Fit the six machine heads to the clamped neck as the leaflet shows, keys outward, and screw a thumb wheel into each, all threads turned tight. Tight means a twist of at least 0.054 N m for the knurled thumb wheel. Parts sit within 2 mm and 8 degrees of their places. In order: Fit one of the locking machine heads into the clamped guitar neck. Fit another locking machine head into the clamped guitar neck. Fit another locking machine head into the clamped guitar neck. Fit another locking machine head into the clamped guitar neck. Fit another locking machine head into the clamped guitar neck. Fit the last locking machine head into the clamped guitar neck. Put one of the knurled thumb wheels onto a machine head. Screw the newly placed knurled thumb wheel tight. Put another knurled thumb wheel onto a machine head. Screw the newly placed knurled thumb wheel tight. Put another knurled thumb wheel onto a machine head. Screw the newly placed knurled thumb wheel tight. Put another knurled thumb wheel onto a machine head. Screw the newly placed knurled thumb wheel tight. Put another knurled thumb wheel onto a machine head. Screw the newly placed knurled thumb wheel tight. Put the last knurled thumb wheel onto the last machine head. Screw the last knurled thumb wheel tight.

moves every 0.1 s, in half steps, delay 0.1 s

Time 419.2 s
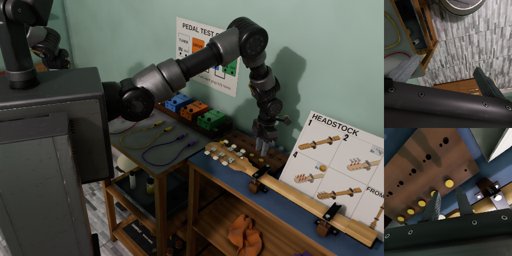C532 R576689510500600500538500408031e543568488 L381657527500600500406500467110e342550489

R502518498
hold
R498502500
hold
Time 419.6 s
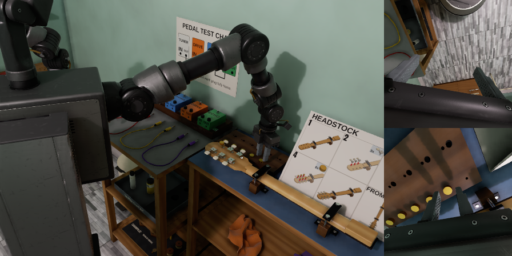C532 R577694509500600500545500411031e544571488 L381657527500600500406500467110e342550489

hold
R500502500
R500508500
R498516500
R498520502
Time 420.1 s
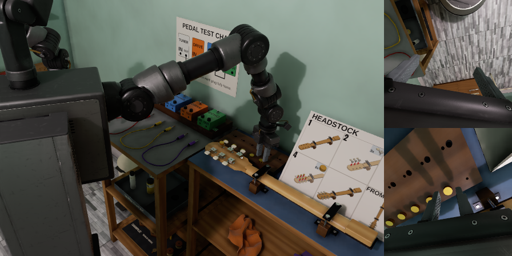C532 R577694509500600500545500411031e544572488 L381657527500600500406500467110e342550489

R498518502
R500512500
R500506500
hold
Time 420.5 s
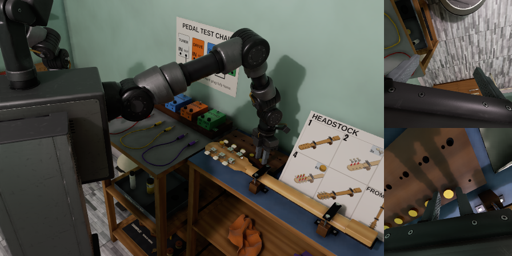C532 R577698510500600500545500411031e545575488 L381657527500600500406500467110e342550489

hold
R500498500498500500469
hold
R500500500500500500500
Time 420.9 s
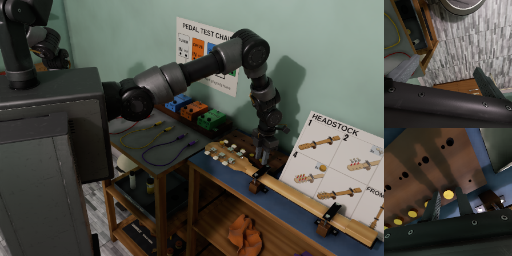C532 R577698510500600500545500411031e545575489 L380657527500600500406500467110e342550489

R498500498
hold
hold
hold
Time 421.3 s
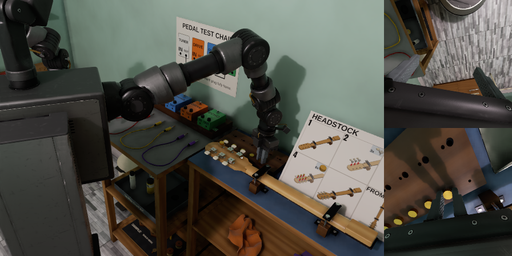C532 R577698510500600500545500411018e545575489 L381657527500600500406500467110e342550489

R500492500
R498480500500496500500
R496464501500482500500
R492454501500464500500
R484448502500434500500e471454520
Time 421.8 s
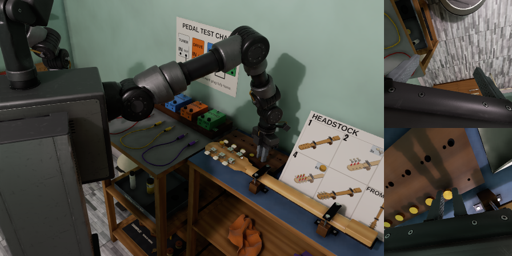C532 R577695510500600500549500413018e544572489 L381657527500600500406500467110e342550489

R477446503500408500500
R473448504500392500500
R471450504500386502500
R467460503500384502500
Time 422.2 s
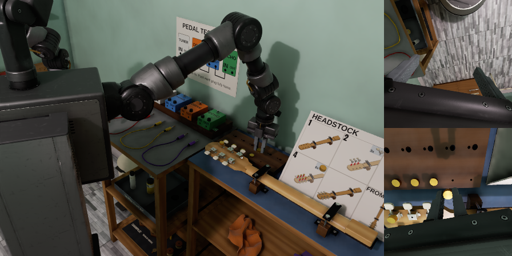C532 R573684510501600500589499454018e537562493 L381657527500600500406500467110e342550489

R461470504500384502500
R453484505500384500500
R447492506500384500500e457484544
R442496508500384500500e455488546
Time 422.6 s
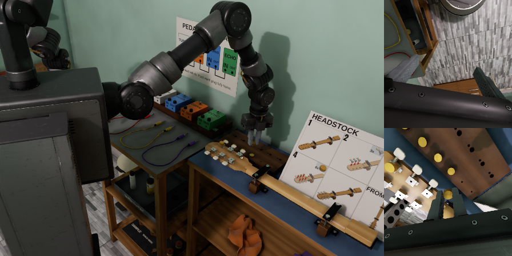C532 R565678511500600500595500532018e529555499 L381657527500600500406500467110e342550489

R442496508500382500500e455490544
R442496508500384502500e458490540
R445496506500386502500
R449502505500398500500
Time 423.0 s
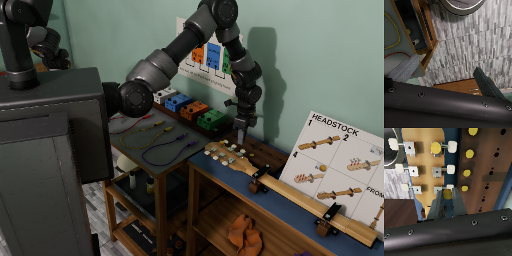C532 R554677513500600500541500591018e520553509 L380657527500600500406500467110e342550489

R457510504500416500500
R473520502500444500500
R488528502500470502500
R496526501
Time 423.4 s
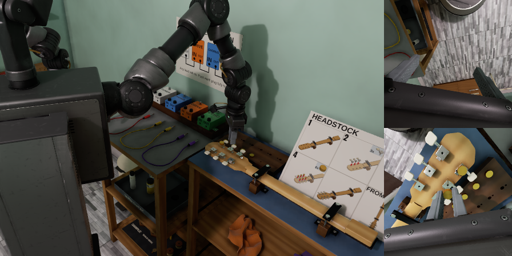C532 R545679514500600500483500599018e515553514 L380657527500600500406500467110e342550489

R500518500500498500500
R500510498
hold
R498498500
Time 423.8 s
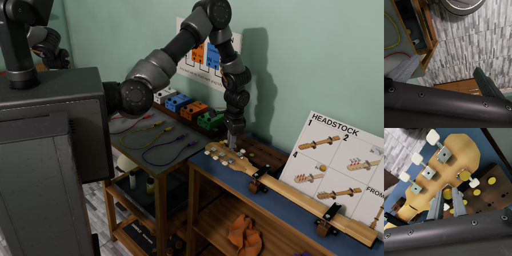C532 R545683514500600500479500598018e517557515 L381657527500600500406500467110e342550489

hold
hold
R500502500
R500504500
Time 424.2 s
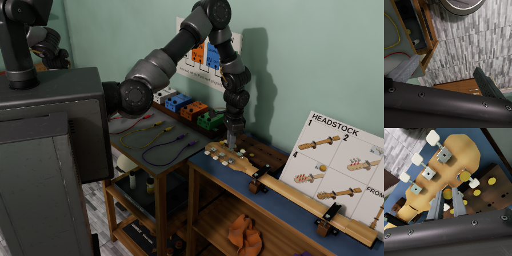C532 R545683514500600500479500598018e517556515 L381657527500600500406500467110e342550489

R498508500e499510508
R498510498
R500510498
R500508500
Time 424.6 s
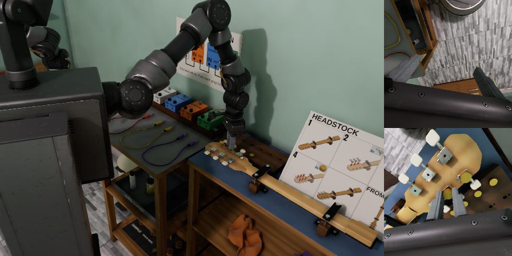C532 R545685514500600500479500598018e517558516 L380657527500600500406500467110e342550489

hold
hold
hold
R500502502500548500505
R500502502500598500500
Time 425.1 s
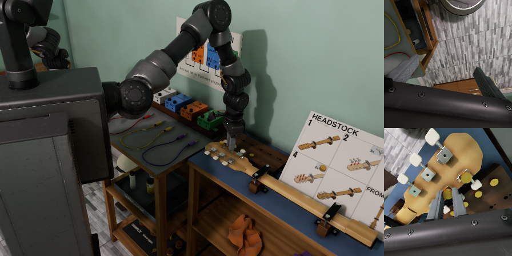C532 R545686514500600500479500598018e517559516 L380657527500600500406500467110e342550489

R500502502500626500500e517494478
R500502502500630500500
R500502502500630498500
R500502502500628498500e518494476
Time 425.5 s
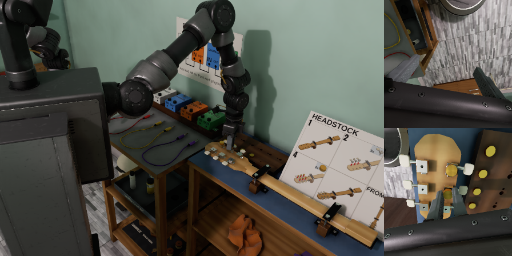C532 R545686514500600499553501585018e520557512 L380657527500600500406500467110e342550489

R500502500502628498500
R500502500502630500500e520498477
R500502500502630500500
R500502500500630500500
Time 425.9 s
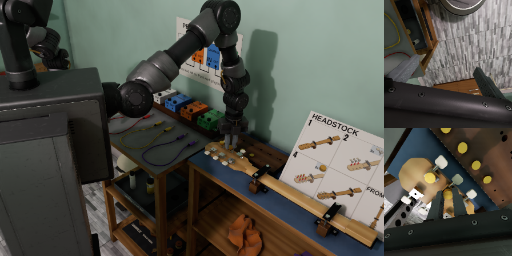C532 R545686514500600500599500513018e524556507 L380657527500600500406500467110e342550489

R500502500500628500500e517500478
R500502500500630500500
R500502500500630500500
R500502500500630500500e520502477
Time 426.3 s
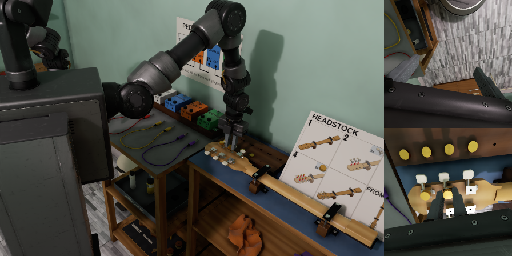C532 R545686514500600500572500431018e528556502 L380657527500600500406500467110e342550489

R500502500500630500500
R500502500500628500500
R498500500500628500500e515504478
R498500500500628500500
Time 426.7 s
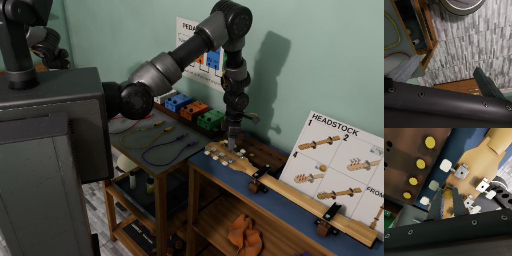C532 R545686514500600500490500401018e532556497 L380657527500600500406500467110e342550489

R498500500500630500500
R498500500500630500500e517506478
R498500500502630500500
R498500500502628500500e515508480
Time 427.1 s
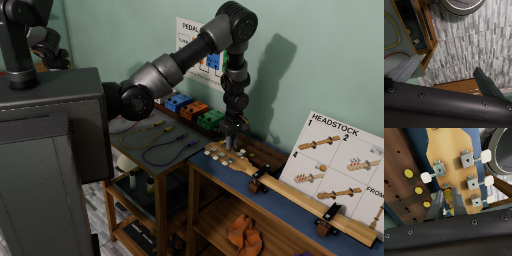C532 R545686514501600499416500446018e535557493 L381657527500600500406500467110e342550489

R498500500500628500500
R498500500500620502500
R498500500500578502500
R498500500502532500500
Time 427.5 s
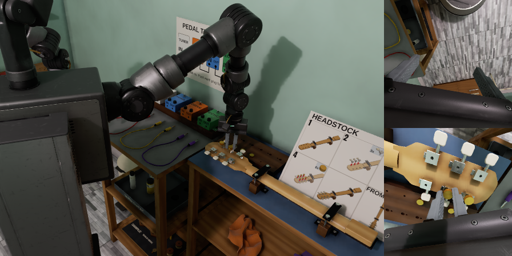C532 R545686514500600499405501531018e538559489 L381657527500600500406500467110e342550489

hold
R498500500500500500500
hold
hold
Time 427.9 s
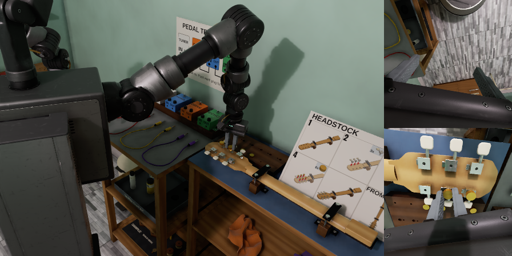C532 R545686514501600500410501544018e538559488 L380657527500600500406500467110e342550489

R498500500500500502510
hold
hold
hold
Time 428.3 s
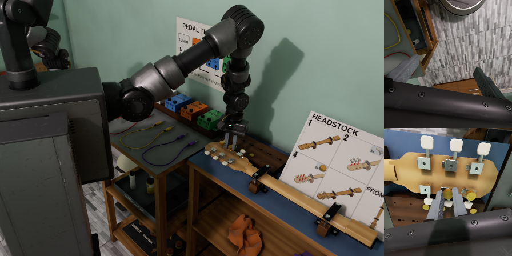C532 R545686514500600499410500544019e538559488 L381657527500600500406500467110e342550489

R500500500
hold
R500500500500474500500e493496509
R500500500500426500500
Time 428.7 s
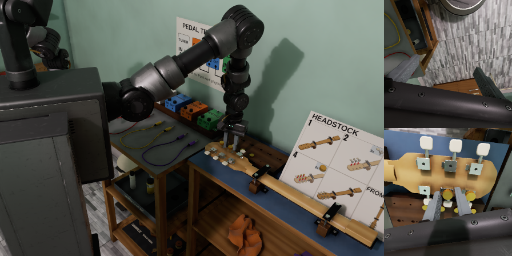C532 R545686514500600500409500542028e538559488 L381657527500600500406500467110e342550489

R500498500500388500500
R500498500502374500500e485490522
R500498500502372500500
R500500498500372500500
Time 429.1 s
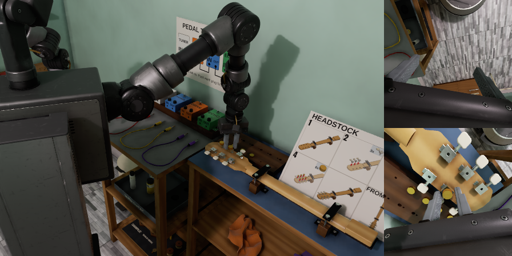C532 R545686514500600500405500469028e536558491 L380657527500600500406500467110e342550489

R500500500500372500500
R500500500500370500500e482494524
R500498500500372500500
R500498500500372500500
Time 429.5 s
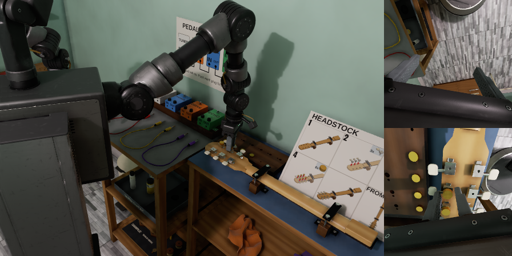C532 R545686514500600500466500406028e533557495 L381657527500600500406500467110e342550489

R498500500500372500500e482498524
R500500498500372500500
R500500500500372500500e480498525
R500498500502372500500
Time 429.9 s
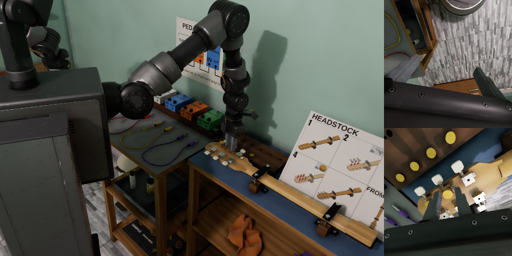C532 R545686514500600499552499415028e529556500 L381657527500600500406500467110e342550489

R500500500500372502500e482500524
R500500500500372502500
R500500500500374500500e482502526
R500498500502372500500
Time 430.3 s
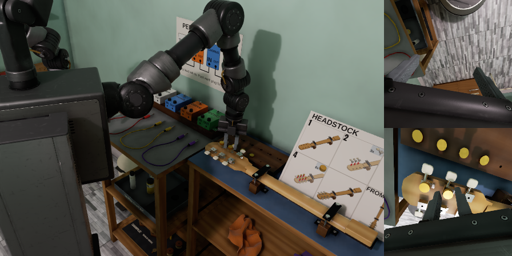C532 R545686514500600499599500486028e526556505 L380657527500600500406500467110e342550489

R500498498500370500500e480504525
R500500500500372500500
R500500500500372500500
R500500500500372502500e482508524
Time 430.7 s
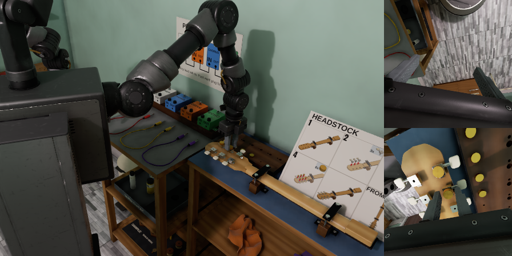C532 R545686514500600500572500569028e522557510 L380657527500600500406500467110e342550489

R500500498500372502495
R500500500500372500500
R500498500500400500500e485506518
R498498500500448500495
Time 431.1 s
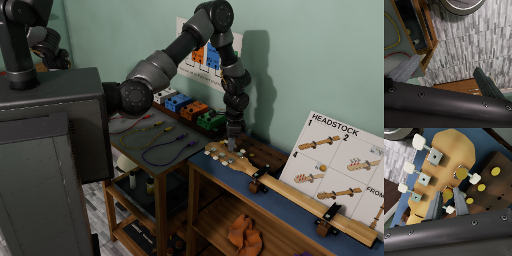C532 R545686514500600500492500600023e519558514 L381657527500600500406500467110e342550489

R498500500500484500500
R498500500500498500495
hold
hold
R500500500
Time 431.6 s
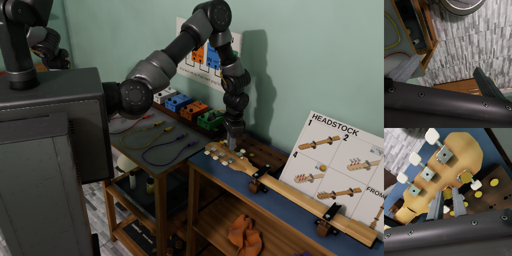C532 R545686514500600500478500598018e517559516 L381657527500600500406500467110e342550489

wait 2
R500500500500550500500
R500502500500600500500e514494484
R498502500500626500500
R498502500500628498500
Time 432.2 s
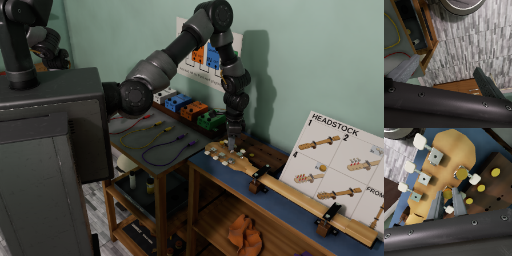C532 R545686514500600499510501599018e519558514 L380657527500600500406500467110e342550489

R498502500500626500500e518494476
R498502500502628500500
R498502500502628500500e520498477
R500502500500628500500
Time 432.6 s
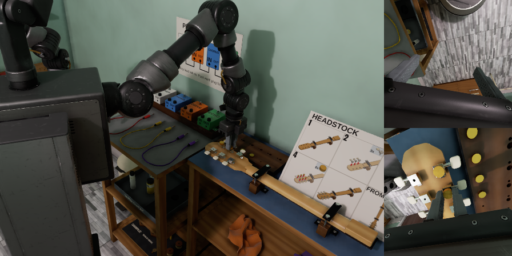C532 R545686514500600500584500554018e523557509 L381657527500600500406500467110e342550489

R500502500500628500500
R500502500500628500500e517500478
R498502500500628500500
R500502500500628500500
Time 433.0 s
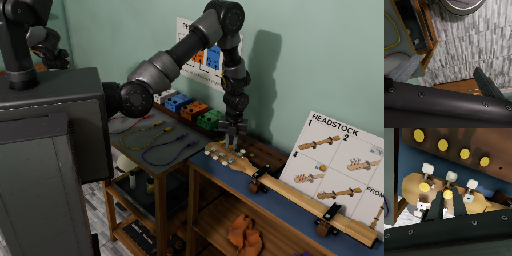C532 R545686514500600500595500467018e526556504 L380657527500600500406500467110e342550489

R500502500500630500500e517502478
R500502500500628500500
R500502500500628500500
R498502500500626500500e517504478
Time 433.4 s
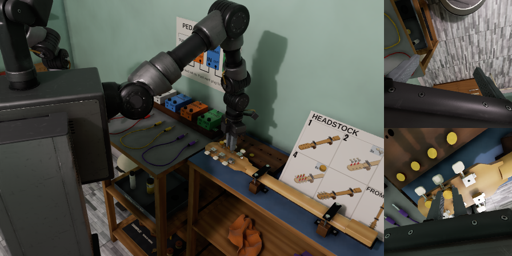C532 R545686514500600500533500406018e530556500 L380657527500600500406500467110e342550489

R500502500500628500500
R500502498500628500500
R498502498500628500500e517508480
R498502498500630500500
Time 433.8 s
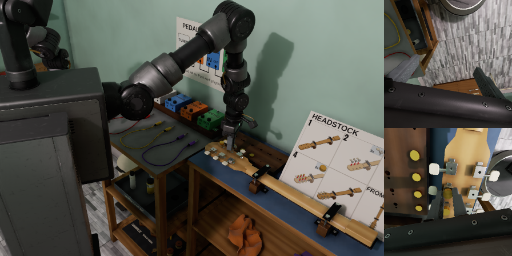C532 R545686514500600500448500414018e533557495 L380657527500600500406500467110e342550489

R498502498500630502500
R498502498500628502500e515510480
R498502498500630500500
R498502498500620500500
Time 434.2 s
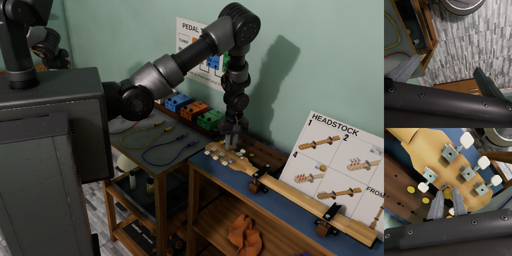C532 R545686514500600500401500488018e536558490 L381657527500600500406500467110e342550489

R498502498500578500500
hold
hold
R498502498500500502500
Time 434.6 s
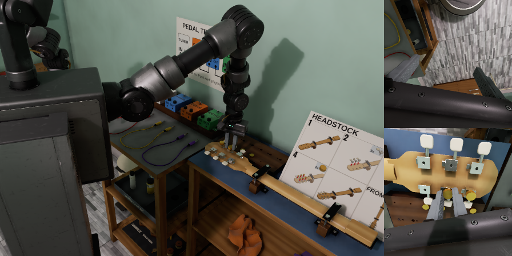C532 R545686514501600500410501544018e538559488 L381657527500600500406500467110e342550489

hold
hold
R498502498500498500510
hold
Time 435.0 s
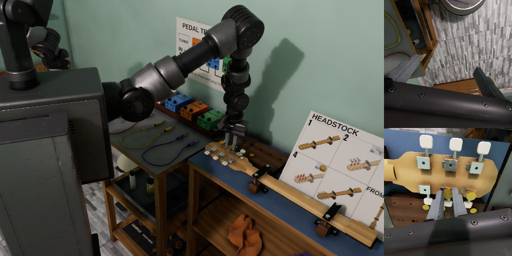C532 R545686514500600500410500544018e538559487 L381657527500600500406500467110e342550489

hold
R500502500
R500500500498474500500
R500500500498426500500e489494519
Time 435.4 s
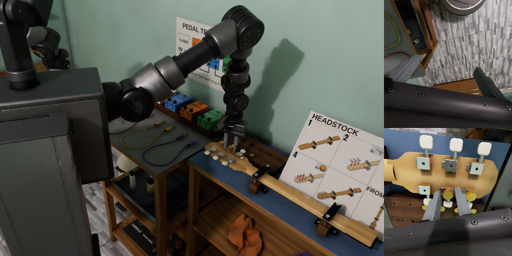C532 R545687514500600500409500542028e538559488 L381657527500600500406500467110e342550489

R500498500500388500500
R500498500500372500500
R500498500500372500500e483492522
R500498500500372500500
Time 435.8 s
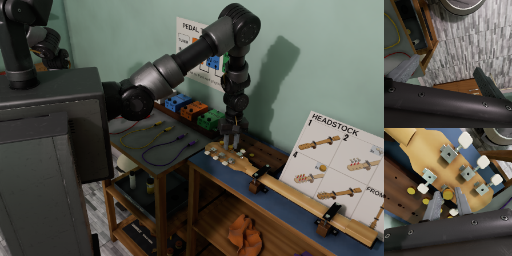C532 R545686514500600500405500469028e536558491 L380657527500600500406500467110e342550489

R500500500500372500500
R498500500500372502500e485496522
R500500498500372500500
R500498498500372500500e480494525
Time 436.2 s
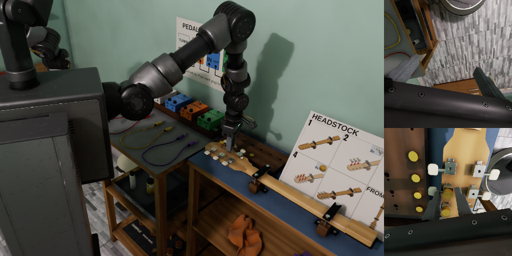C532 R545686514500600499466499406028e533557495 L381657527500600500406500467110e342550489

R500498500500372500500
R500498500500372500500
R500500500500372500500e482498524
R500500500500372500500
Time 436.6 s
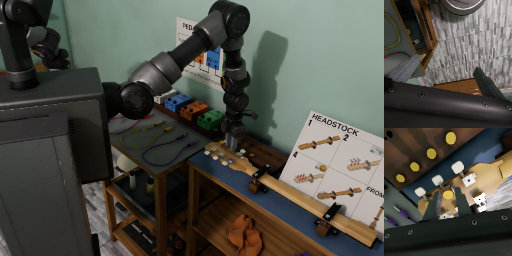C532 R545686514500600500552500415028e530556500 L380657527500600500406500467110e342550489

R498500500500374502500
R498500500500372502500e482502524
R500498498500370500500
R500498500500372500500e480502525
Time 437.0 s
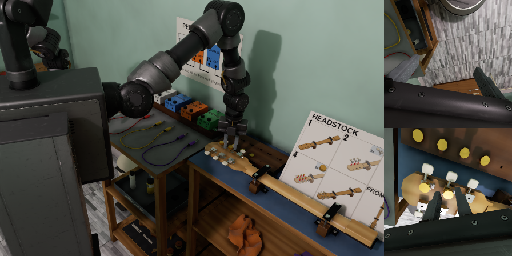C532 R545686514500600499599500487028e526556505 L381657527500600500406500467110e342550489

R500498500500372500500
R500500500500372502500e482506524
R500500500500370502500
R500500500500370500500e480508525
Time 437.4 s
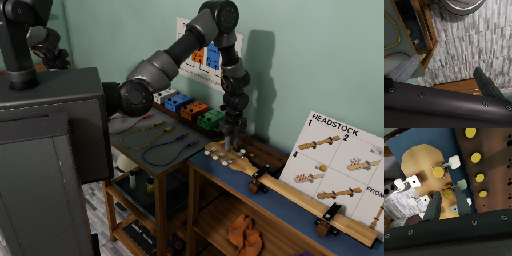C532 R545686514500600499572500569028e522557510 L380657527500600500406500467110e342550489

R500498498500374500495
R500498498500372500500e482508524
R498498500500398502500
R498500500500446502495
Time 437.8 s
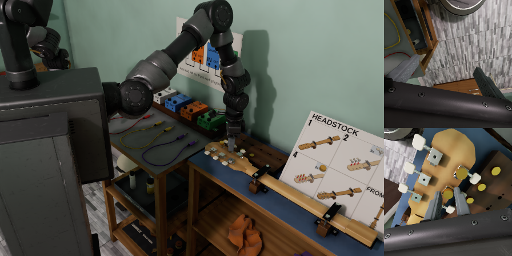C532 R545686514501600500492500600023e519558515 L380657527500600500406500467110e342550489

R500500500500484500495
R500500500500500500495
R500500500
hold
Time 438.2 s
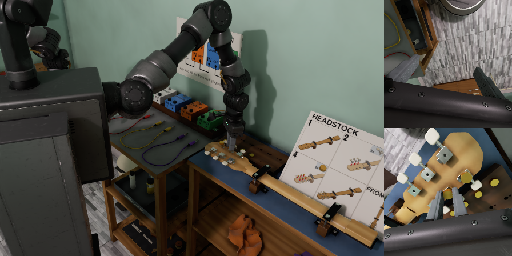C532 R545686514500600499478501598019e518559516 L380657527500600500406500467110e342550489

R500500500500500500495
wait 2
R500502500500550500500e505498493
R500502500500600500500
R500502500502624498500e517494478
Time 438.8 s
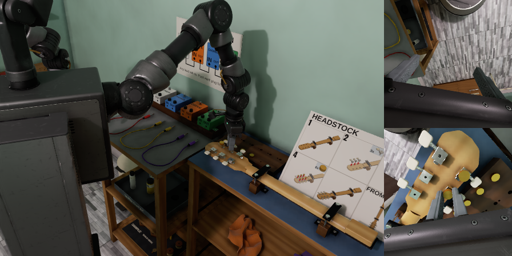C532 R545686514500600499500501600018e518559515 L380657527500600500406500467110e342550489

R500502498502628498500
R500502498500630500500
R500502498500630500500e520496477
R500502498500628500500
